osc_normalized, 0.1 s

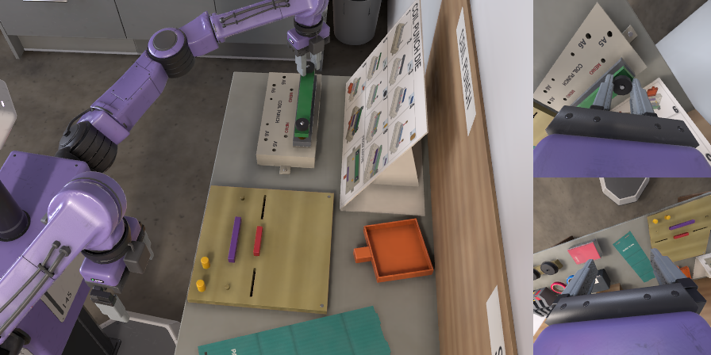R 346 -100 354, 0 1 -100, 1 100 1, 94. L 474 670 98, 0 0 -100, 72 69 0, 32. Base. Camera 678 -423 1148, -18 56 -81, 97 23 -6

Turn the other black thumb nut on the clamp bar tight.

[0.000, 0.000, 0.000, 0.000, 0.000, 0.000, -1.00, -0.001, -0.002, -0.001, 0.000, 0.000, -0.343, 0.98, 0.000, 0.000, 0.000]
